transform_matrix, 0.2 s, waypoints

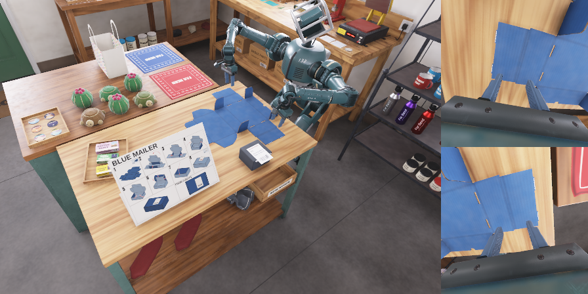R 479 -177 85, -1 14 -99, -2 -99 -14, 50. L 487 268 86, 0 -14 -99, -2 -99 14, 50. Base. Camera 1426 1004 1054, -42 -55 -72, -82 57 4
right matrix: 1.000 -0.022 -0.008 0.479 -0.020 -0.989 0.144 -0.177 -0.011 -0.144 -0.990 0.085; gripper: 0.050
left matrix: 1.000 -0.021 0.001 0.487 -0.021 -0.990 -0.140 0.268 0.004 0.140 -0.990 0.086; gripper: 0.050
base: 0.000 0.000 0.000

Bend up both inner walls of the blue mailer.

right matrix: 1.000 -0.022 -0.010 0.505 -0.021 -0.995 0.097 -0.209 -0.013 -0.097 -0.995 0.047
left matrix: 1.000 -0.021 0.004 0.516 -0.021 -0.995 -0.094 0.301 0.006 0.094 -0.996 0.047
